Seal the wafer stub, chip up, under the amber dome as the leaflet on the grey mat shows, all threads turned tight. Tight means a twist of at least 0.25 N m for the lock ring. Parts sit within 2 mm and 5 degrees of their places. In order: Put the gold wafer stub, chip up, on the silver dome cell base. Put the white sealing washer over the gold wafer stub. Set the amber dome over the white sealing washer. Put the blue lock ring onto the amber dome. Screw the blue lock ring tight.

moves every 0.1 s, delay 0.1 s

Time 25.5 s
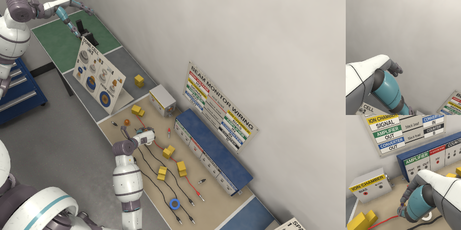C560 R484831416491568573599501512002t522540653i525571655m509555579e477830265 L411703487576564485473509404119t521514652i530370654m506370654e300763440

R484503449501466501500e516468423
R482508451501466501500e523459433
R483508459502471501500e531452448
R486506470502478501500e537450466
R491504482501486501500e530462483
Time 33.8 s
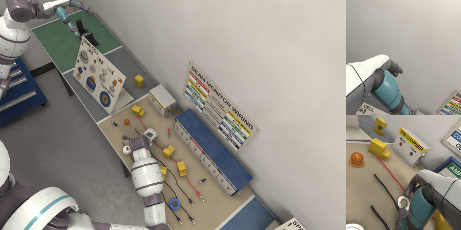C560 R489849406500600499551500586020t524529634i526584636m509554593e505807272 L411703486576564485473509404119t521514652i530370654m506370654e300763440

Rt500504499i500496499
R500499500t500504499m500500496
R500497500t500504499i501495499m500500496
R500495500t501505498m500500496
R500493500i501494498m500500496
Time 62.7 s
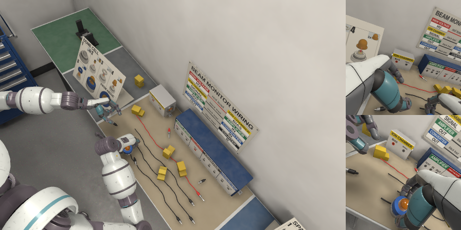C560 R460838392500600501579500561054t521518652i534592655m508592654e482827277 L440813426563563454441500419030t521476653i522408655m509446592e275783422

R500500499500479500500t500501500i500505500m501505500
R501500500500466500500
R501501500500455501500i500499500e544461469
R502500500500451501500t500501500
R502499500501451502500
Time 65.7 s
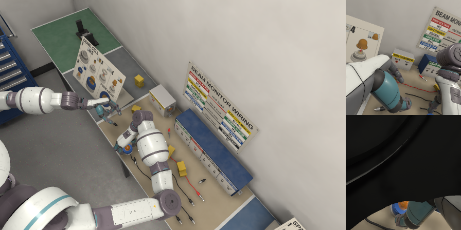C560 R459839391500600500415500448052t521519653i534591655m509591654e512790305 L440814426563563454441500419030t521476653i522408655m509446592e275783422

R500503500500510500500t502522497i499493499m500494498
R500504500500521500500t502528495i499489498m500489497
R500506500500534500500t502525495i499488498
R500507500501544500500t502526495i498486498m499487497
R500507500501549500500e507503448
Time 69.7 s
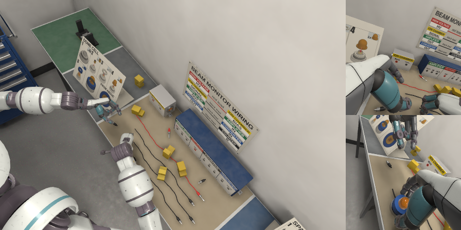C560 R459838391502600499503501600061t521517653i534598654m509599654e506805263 L440813426563563454441500419030t521476653i522408655m509446592e275783422

R501499501500458503500
R502499501500459503500
R501500500500458502500
R501500501500456502500
R500500501499455502500
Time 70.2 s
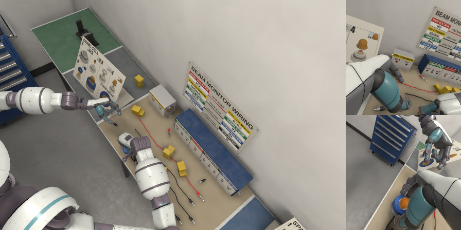C560 R459838391502600500430501571061t521517653i534598654m509599654e516791269 L440814426563563454441500419030t521476653i522408655m509446592e275783422

R500499502499453501500
R499500501499451501500
R499500501499450501500
R500499501499453500500
R500499501499460499500
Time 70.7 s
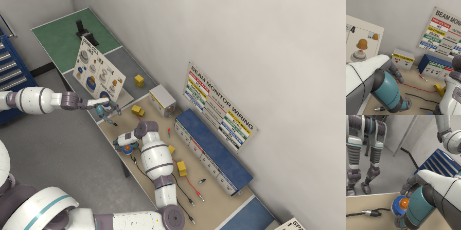C560 R459839391500600501401500490061t521517653i534598654m509599654e515790292 L440814426563563454442500419030t521476653i522408655m509446592e275783422

R499500501498471499500
R499500500498485499500
hold
hold
hold
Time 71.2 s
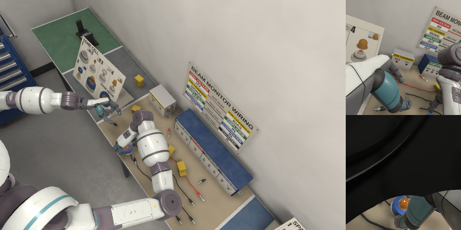C560 R459838391500600500414500448061t521517653i534598654m509599654e513789305 L440814426563563454441500419030t521476653i522408655m509446592e275783422

R500501501t500503500i500498500m500498500
R499502501t500505500i500495500m500495500
Rt500505500
R500502500t500504500i500495500m500496500
Rt500499500i500496500m500496500
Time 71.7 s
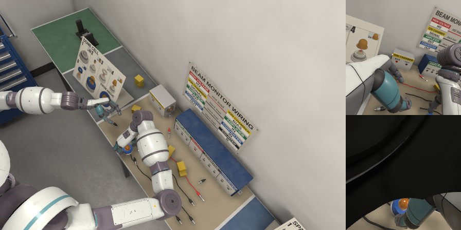C560 R459839391500600500414500449054t521520653i534594654m509595654e512789305 L440814426563563454441500419030t521476653i522408655m509446592e275783422

Ri500496500m500496500
R500502500i500501500m500496500
R500502500500501500500t500505500i500498500m500499500
R500503500500510500500t501516498i499494499m499495499
R500504500500521500500t502525496i499489498m499491497
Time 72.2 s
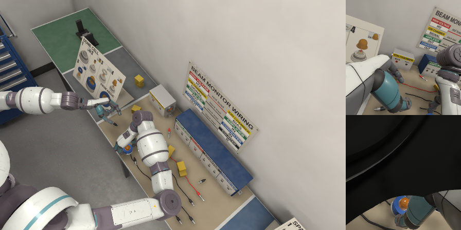C560 R459840391500600500414500449052t521520653i534592654m509591654e512789305 L440814426563563454441500419030t521476653i522408655m509446592e275783422

R500506500500534500500t502526495i499488498m499489497
R500506499500545500500t502526495i499486498m500488497
R500506499500549501500m500488497
R501506500501549501500e506502448
R501506500501548500500t503527494
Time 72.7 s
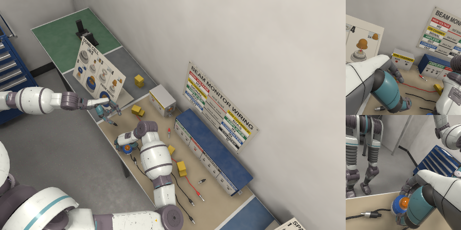C560 R459840392501600499401501513047t520523653i534590654m509590654e515792287 L440814426563563454441500419030t521476653i522408655m509446592e275783422

R501506499501546500500
R501506499501544500500
R501506499501542500500
R500506500501542500500
R500506499500542499500
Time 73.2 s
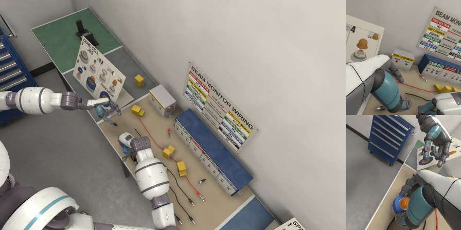C560 R459840392500600499445501583047t521523653i535590655m509590654e515793267 L440814426563563454441500419030t521476653i522408655m509446592e275783422

R500506499500543499500e475533490
R500507499500546499500
R500506499500549498500
R500506499499550498500
R500506499499548498500
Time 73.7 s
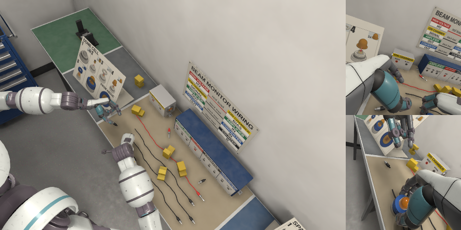C560 R459840392499600500526500597047t521523653i535590655m509590654e502810264 L440814426563563454441500419030t521476653i522408655m509446592e275783422

R499506499498541498500
R499506499498531498500e468524526
R499506499498517499500e484511515
hold
R500506499
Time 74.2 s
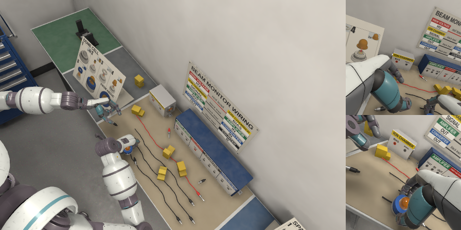C560 R460840392499600501579500561047t520523653i535590655m509590654e484826276 L440813426563563454441500419030t521476653i522408655m509446592e275783422

hold
Rt502519497i498491498m500492498
R500504499499500500500t500505500i499497500m500498500
R500502499t500499500i500501500m500501500
R500501500
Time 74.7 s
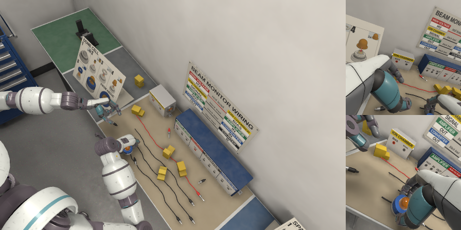C560 R460840392500600500579500561049t521522653i535591655m509591654e483826277 L440814426563563454441500419030t521476653i522408655m509446592e275783422

R500499499i500501500m500501500
R499498499t500500499m500501500
R499497499t500497500i500503500m500503500
R499497499t500494500i500508500m500507500
R499498499500498500500t500495500i499508499
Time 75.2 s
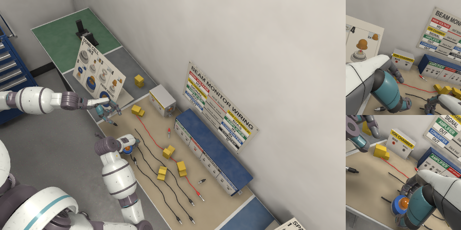C560 R460839391500600500579500561054t521519653i535594655m509594654e483826278 L440813426563563454441500419030t521476653i522408655m509446592e275783422

R499499500500489500500t501499500i499504499
R500500500500477500500i499500500m500501500
R501501500500464501500
R502501499500455501500e545460467
R502500499501451502500i500499500
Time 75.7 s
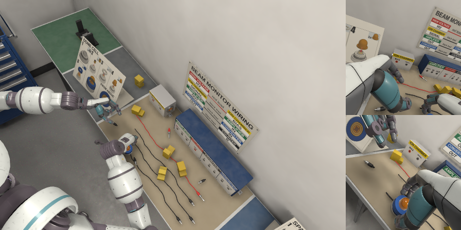C560 R459838391501600498548501588062t521517653i534599655m509599654e492819271 L440813426563563454441500419030t521476653i522408655m509446592e275783422

R502500500501451503500 L500501500
R501499501501454503500
R501499501501456503500
R501500501501457503500
R502500501501459503500
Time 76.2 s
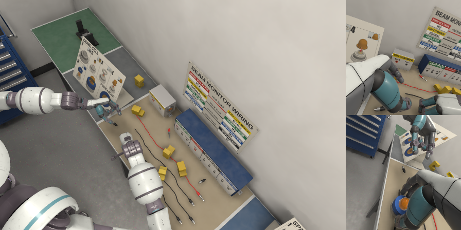C560 R459839391502600499462502593061t521517653i534599655m509599654e512797264 L440814426563563454442500419030t521476653i522408655m509446592e275783422

R502500501500459502500
R501499501500457502500
R500500501499454502500
R499500501499452501500
R500500501499451501500
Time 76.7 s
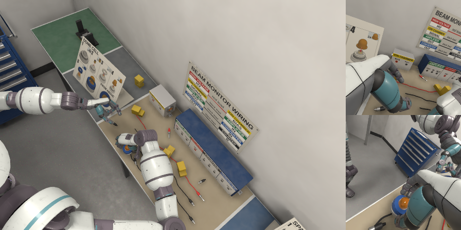C560 R460839391501600501406500535061t521517653i534599655m509599654e517790277 L440814426563563454442500419030t521476653i522408655m509446592e275783422

R500500501499451500500
R499499502499453500500
R499499502498460500500
R500500501498471499500
R500500500499485499500
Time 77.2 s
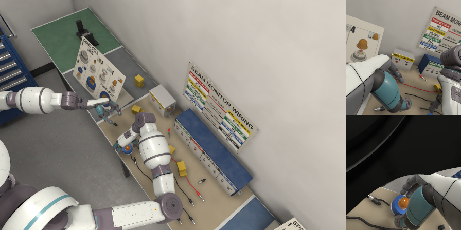C560 R460839392499600501411500455061t521517653i534599655m509599654e514789301 L440814426563563454442500419030t521476653i522408655m509446592e275783422

hold
hold
hold
R499501500499500500500t500503500i500498500m500498500
R498502499t500505500i500495500m500496500
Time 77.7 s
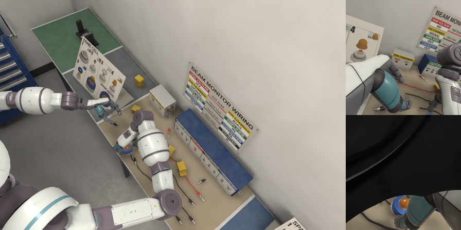C560 R460839392500600500415500448061t521517653i534599655m509599654e513789305 L440814426563563454441500419030t521476653i522408655m509446592e275783422

Ri500495500m500496500
R500501499t500504500i500495500m500496500
Rt500499500i500495500m500496500
R500502500i500495500m500496500
Ri500500499m500496500
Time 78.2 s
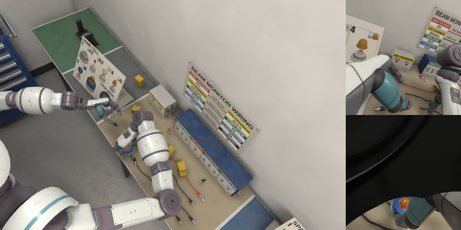C560 R459839391500600499415500448052t521520653i534592655m509593654e512789305 L440814426563563454441500419030t521476653i522408655m509446592e275783422

R500502500500501500500t500501500i500499500m500501500
R500503500500510499500t501511499i499495499m500497499
R500505500500522499500t501521497i499490499m500493498
R500505500500534500500t502527495i499487497m500489497
R501505499500544500500t502525495
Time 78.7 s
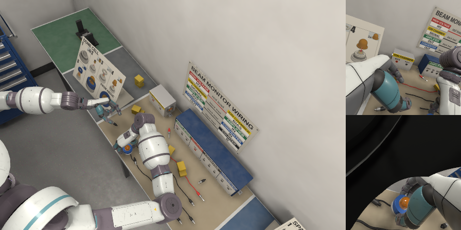C560 R459840391501600499405501469048t521522653i534590654m509591654e513790301 L440814426563563454441500419030t521476653i522408655m509446592e275783422

R500505499501549500500t503525495i498486497m499488497e508503448
R501505500501549500500e507500448
R501505500501548500500
R501505500501546500500
R501505500501544500500
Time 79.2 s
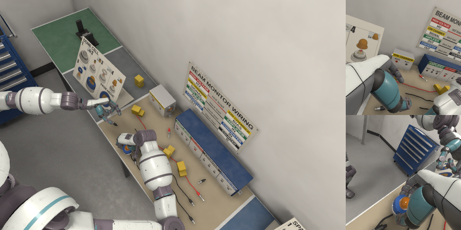C560 R459841392501600498416502555047t520523653i534590654m508590653e516791278 L440814426563563454441500419030t521476653i522408655m509446592e275783422

R501505499501542499500
R501505499501541499500
R501505499501541499500e483523481
R501505499500542499500
R501505499500545498500
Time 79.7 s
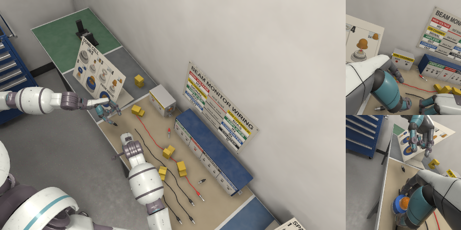C560 R459840392499600499480501598047t521523653i534590654m508590653e512797264 L440814426563563454441499419030t521476653i522408655m509446592e275783422

R501505499500548498500
R500505499499550498500
R500505499499549498500
R500505499499542498500
R499505499498532498500
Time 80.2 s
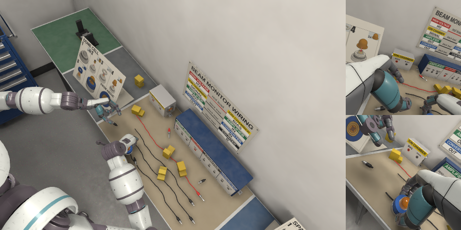C560 R459840392498600501564500577047t521522653i534590654m508590653e493819269 L440814426563563454441500419030t521476653i522408655m509446592e275783422

R499505499498518498500
hold
hold
R500503499t503520497i499490499m500492499
R500501499t501507500i500496500m500497500
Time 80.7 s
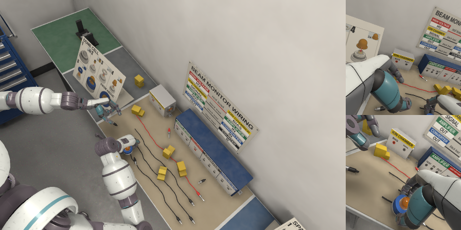C560 R460840392500600501579500561047t521523653i534590654m508590653e484826277 L440814426563563454441500419030t521476653i522408655m509446592e275783422

R500500499t499500500i499500500m500500499
R500499499t499499499i500500499m500500499
R499497499t500500499i500501499m500501499
R499496499t500500499i500501500m500501500
R499497499t500498500i500503500m500503500
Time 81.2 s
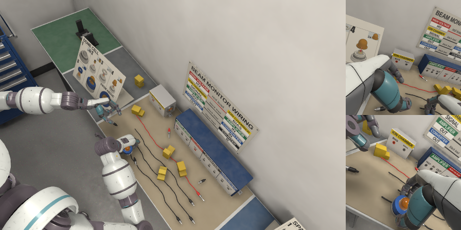C560 R459839391500600500579500561051t520520652i534592654m508592654e484826277 L440814426563563454441500419030t521476653i522408655m509446592e275783422

R499498499499498500500t500495500i499506500m500506500
R499499500500490500500t501496501i499507501m500507501e512491493
R500500500500479500500t501499501i500504501m501504501
R501501499500466501500
R501500500500455501500e543461468
